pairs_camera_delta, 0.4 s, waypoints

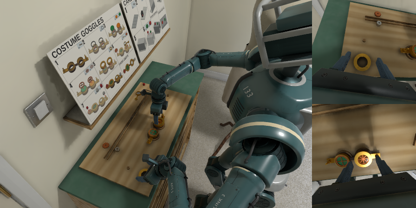R 13 66 1105, 2 70 71, 30 -68 67, 67. L -49 286 911, -56 30 77, 51 -61 61, 75. Base. Camera 911, 0 -70 -71

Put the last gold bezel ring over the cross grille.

R: position x=+2 y=-23 z=+3 rotation rx=+1.5 ry=-1.5 rz=+2.8 grip=-33 | L: position x=+0 y=+0 z=+0 rotation rx=-0.1 ry=+0.0 rz=+0.1 grip=-4 | base forward=+0 left=+0 turn_left=+0.0
